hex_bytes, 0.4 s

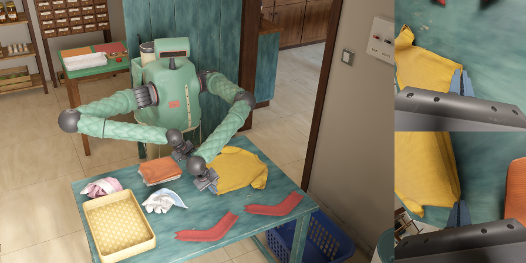R -39 1258 1673, 41 89 20, -80 46 -38, 4. L 74 1256 1441, 42 89 20, -80 46 -38, 4. Base. Camera 1282, 0 54 84, 100 1 0

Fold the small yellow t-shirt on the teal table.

8027EB808800800800FFF8067ED80A800800800F9A800800800
